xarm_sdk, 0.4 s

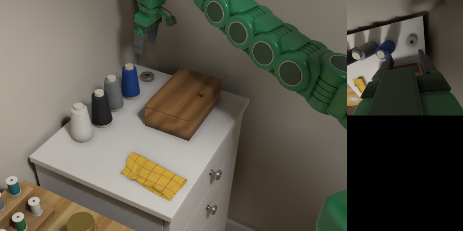R 816 452 153, 12 11 -99, 69 -73 0, 70. Camera -383 748 842, 74 -25 -62, -30 -95 2
arm.set_servo_cartesian([815.7, 452.2, 153.1, 179.9, -9.1, 43.4])
arm.set_gripper_position(630)

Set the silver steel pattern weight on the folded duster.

arm.set_servo_cartesian([835.4, 446.6, 114.2, 180.1, -9.9, 43.4])
